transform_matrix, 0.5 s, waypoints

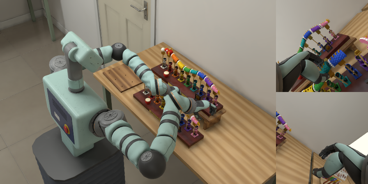R 399 -403 362, 32 -12 -94, 88 -32 34, 39, tips 12 14 104, 20 65 105, 6 65 105. L 502 -107 171, 17 2 -99, -98 -9 -17, 19, tips 12 -23 104, 20 -54 105, 6 -55 105. Base. Camera -403 -1031 1381, 44 60 -67, 80 -60 -2
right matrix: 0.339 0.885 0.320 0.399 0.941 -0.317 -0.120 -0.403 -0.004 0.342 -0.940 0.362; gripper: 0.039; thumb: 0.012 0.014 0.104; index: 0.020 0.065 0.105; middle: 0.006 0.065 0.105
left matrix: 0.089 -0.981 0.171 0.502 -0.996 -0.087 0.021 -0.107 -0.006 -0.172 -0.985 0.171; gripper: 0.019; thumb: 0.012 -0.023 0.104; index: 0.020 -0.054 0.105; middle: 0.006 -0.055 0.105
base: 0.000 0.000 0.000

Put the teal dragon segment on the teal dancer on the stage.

right matrix: 0.339 0.885 0.320 0.399 0.941 -0.317 -0.120 -0.402 -0.004 0.342 -0.940 0.362; thumb: 0.012 0.013 0.104; middle: 0.006 0.066 0.105
left matrix: 0.088 -0.981 0.171 0.502 -0.996 -0.086 0.021 -0.107 -0.006 -0.172 -0.985 0.164; gripper: 0.004; thumb: 0.013 -0.031 0.102; index: 0.019 -0.050 0.104; middle: 0.005 -0.051 0.103
